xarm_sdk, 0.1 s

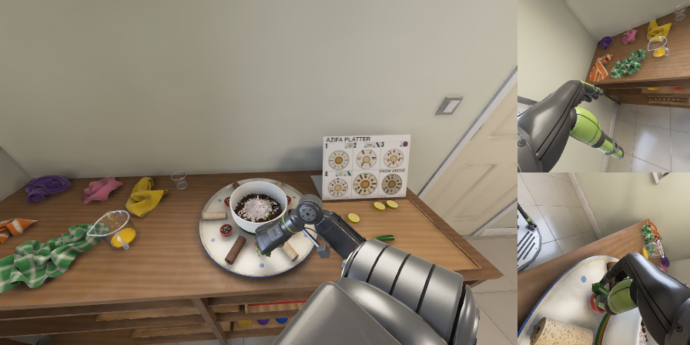R 297 -265 68, 27 -7 -96, 23 97 -1, 8, tips 15 30 125, 16 61 125, 6 44 67, -10 41 59, -21 41 54. L 290 440 468, 0 0 -100, -100 0 0, 96, tips 15 12 123, 21 -106 124, 4 -106 125, -13 -107 122, -28 -104 102. Base. Head -40 37. Camera 86 -55 614, 61 -51 -60, -64 -77 0
right.set_servo_cartesian([297.0, -265.3, 68.2, -179.6, 15.9, 166.6])
right.set_gripper_position(69)
right.move_thumb(15.2, 29.8, 124.6)
right.move_index(15.7, 60.7, 125.5)
right.move_middle(6.0, 44.5, 67.0)
right.move_ring(-9.5, 41.0, 59.4)
right.move_little(-21.2, 40.7, 53.8)
left.set_servo_cartesian([290.2, 439.8, 468.4, -180.0, -0.1, -90.0])
left.set_gripper_position(850)
left.move_thumb(15.0, 12.0, 123.1)
left.move_index(21.1, -105.7, 124.2)
left.move_middle(4.0, -106.2, 125.3)
left.move_ring(-12.6, -106.9, 121.5)
left.move_little(-28.1, -104.4, 102.2)
base.move(0.0, 0.0, 0.0)
head.move(-40.0, 37.2)

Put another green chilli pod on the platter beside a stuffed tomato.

right.set_servo_cartesian([341.9, -233.0, 67.8, -180.0, 16.2, 169.0])
right.set_gripper_position(0)
right.move_thumb(15.9, 35.8, 123.1)
right.move_index(16.3, 55.6, 124.1)
right.move_middle(6.0, 44.4, 66.8)
right.move_ring(-9.7, 41.2, 59.3)
right.move_little(-20.9, 40.6, 53.6)
left.set_servo_cartesian([290.6, 439.9, 468.2, -180.0, -0.1, -90.0])
base.move(-0.1, 0.0, 0.0)
